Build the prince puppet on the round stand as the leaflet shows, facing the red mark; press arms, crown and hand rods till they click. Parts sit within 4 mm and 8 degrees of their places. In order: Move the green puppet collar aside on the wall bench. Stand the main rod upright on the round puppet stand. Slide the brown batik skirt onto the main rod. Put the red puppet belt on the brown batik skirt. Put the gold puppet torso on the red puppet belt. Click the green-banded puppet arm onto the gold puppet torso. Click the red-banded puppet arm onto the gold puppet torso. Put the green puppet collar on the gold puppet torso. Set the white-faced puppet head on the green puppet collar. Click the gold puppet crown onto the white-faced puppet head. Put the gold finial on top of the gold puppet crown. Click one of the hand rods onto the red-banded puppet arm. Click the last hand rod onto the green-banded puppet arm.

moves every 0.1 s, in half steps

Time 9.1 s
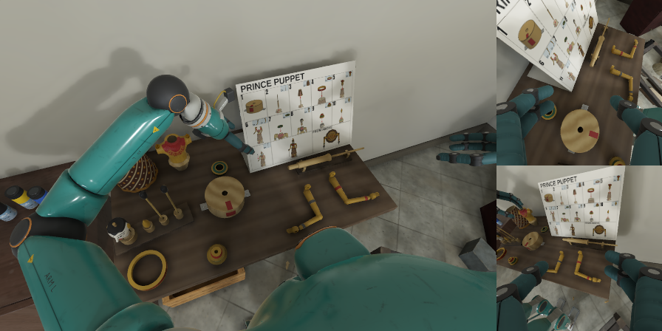C556 R616601333439560551575523562079t500448646i512544647m488544647e678607250 L495617353550581531560493420078t500552646i512457645m488457645e423598281

R418548559483486489500t500509500 L454584541479488527500t500491496
R418546550489486483500t500499500 L460578538482490527500t500497501i500507498m500507498
R421546540492486480500t500497500i500499500m500499500 L465574533482490527500t500501501i500500499m500500499
R423546532498488478500t500504500 L470574527483490525500t500497500i500501500m500501500
R426546529503492477500t500513499i500492499m500492499e474468597 L476572524484490523500t500486497i500506499m500506499
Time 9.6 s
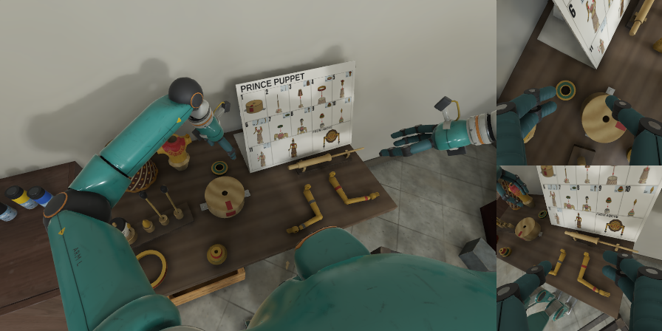C556 R592616346444575535569520569071t500453646i512541647m488541647e679590278 L482642363524596516570495429068t500545645i512461643m488461643e431598290

R424548528507492477500t500501500i500499500m500499500e455516600 L480574521483490525500t500497497i500499500m500499500
R421550531509492478500t500502500i500498500m500498500e440550599 L485574517483490525500t500496500i500503499m500503499
R424546528510494480500t500498500i500503500m500503500 L491568513484492523500t500506498i500495500m500495500
R440534521507498486500 L496552507486494518500
R460522511506498492500i500502500m500502500 L498534504492496512500t500503498
